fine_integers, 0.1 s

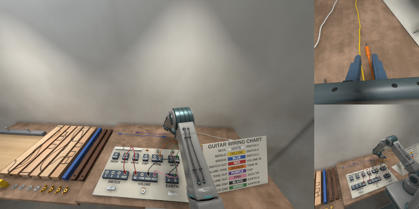R 608 -68 60, -7 -76 -64, -100 8 1, 21. Base. Camera 13 155 770, 85 5 -53, 6 -100 0
60845,-6839,5974,16190,-17571,7500,2120,0,0,0

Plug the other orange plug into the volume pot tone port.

60765,-7331,5662,16362,-17449,7582,2120,-1,0,-5
